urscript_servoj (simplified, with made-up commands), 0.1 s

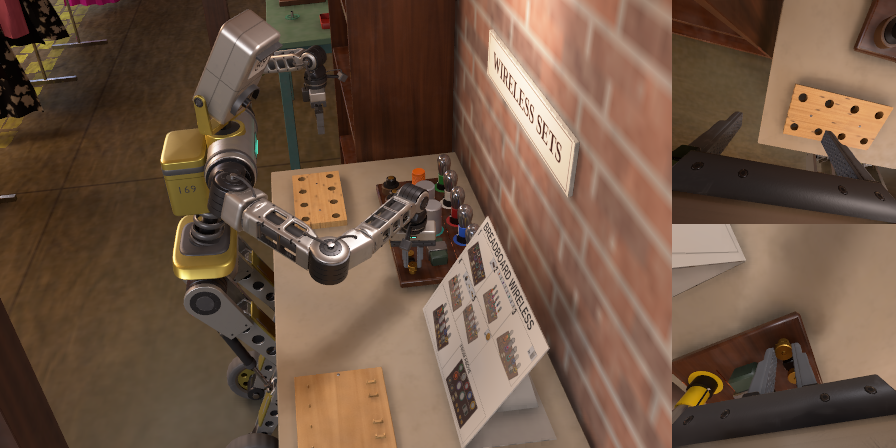R joints 71 46 -75 93 -99 89 -36, 478 -211 62, 0 9 -100, -99 14 1, 23. L joints 107 93 -90 128 -80 104 -143, 290 370 192, 0 0 -100, 0 -100 0, 110. Torso joints 374. Base. Camera 241 -1636 1216, 3 82 -58, 99 -9 -7
right: servoj([1.2452, 0.7950, -1.3029, 1.6247, -1.7324, 1.5490, -0.6299])
right: rq_move(203)
left: servoj([1.8692, 1.6238, -1.5765, 2.2420, -1.3978, 1.8074, -2.5016])
left: rq_move(0)
set_torso([0.374])
set_base([0.000, 0.000, 0.0000])

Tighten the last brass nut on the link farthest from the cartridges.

right: servoj([1.2286, 0.7921, -1.2794, 1.6254, -1.7441, 1.5604, -0.1764])
right: rq_move(212)
set_base([0.000, 0.000, 0.0001])
